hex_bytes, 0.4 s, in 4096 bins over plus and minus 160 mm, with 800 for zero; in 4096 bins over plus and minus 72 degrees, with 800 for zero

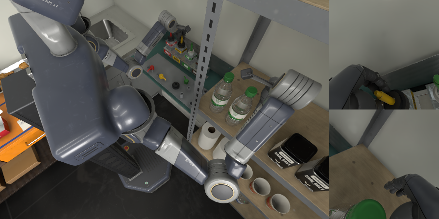R 311 512 309, 0 100 0, 58 0 81, 96, tips 15 -12 123, 21 106 124, 4 106 125, -13 107 122, -28 104 102. L 51 694 870, 1 100 2, -50 2 -87, 0, tips 6 -55 117, 23 -69 126, 6 -62 126, -10 -40 62, -22 -40 56. Base. Camera 1744, -6 87 49, 100 7 0

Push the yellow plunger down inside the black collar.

7F98168098008008000008008008008008008008008008008008008008008008007BA7B074682E7F67E6FFF8008008008008008008008008008008008008008008007FF8007FF
